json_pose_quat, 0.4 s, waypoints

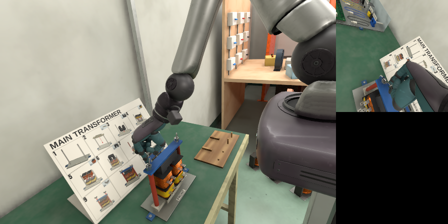R 433 157 193, 0 0 -100, 79 61 0, 0, tips 21 44 80, 16 54 126, 6 44 75, -10 40 66, -22 38 60. Base. Camera 111 461 539, 55 -73 -42, -82 -55 -12
{"arm": {"position": [0.433, 0.157, 0.193], "rotation": [0.001, -0.439, -0.899, 0.001], "gripper": 0.000, "thumb": [0.021, 0.044, 0.080], "index": [0.016, 0.054, 0.126], "middle": [0.006, 0.044, 0.075], "ring": [-0.010, 0.040, 0.066], "little": [-0.022, 0.038, 0.060]}, "base": [0.000, 0.000, 0.000]}

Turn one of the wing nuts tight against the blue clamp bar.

{"arm": {"position": [0.407, 0.172, 0.192], "thumb": [0.021, 0.044, 0.081], "index": [0.017, 0.048, 0.124], "middle": [0.007, 0.044, 0.074]}}
